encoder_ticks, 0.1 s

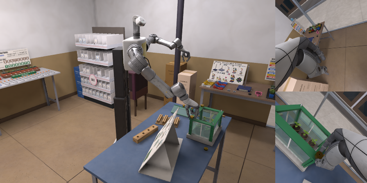R joints 42 87 -86 109 18 -32 93, 562 -496 186, 0 1 -100, 99 -17 0, 12, tips 15 31 134, 16 71 135, 7 47 80, -11 44 71. L joints 5 94 -14 133 53 -62 67, 522 456 385, 0 0 -100, -98 -19 0, 18, tips 16 -34 134, 26 -68 135, 7 -68 135, -11 -44 71. Torso joints 900. Base. Camera 441 -1721 851, -21 91 -37, 98 21 -2
2528,3043,1074,3285,2252,1688,3102,12,15,31,134,16,71,135,7,47,80,-11,44,71,2110,3115,1887,3560,2646,1341,2806,18,16,-34,134,26,-68,135,7,-68,135,-11,-44,71,900,0,0,2048

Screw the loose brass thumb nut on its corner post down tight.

2527,3042,1075,3287,2253,1682,3106,8,15,32,134,17,67,135,7,47,80,-11,43,70,2110,3115,1887,3560,2646,1341,2806,18,16,-34,134,26,-68,135,7,-68,135,-11,-44,72,900,0,0,2048
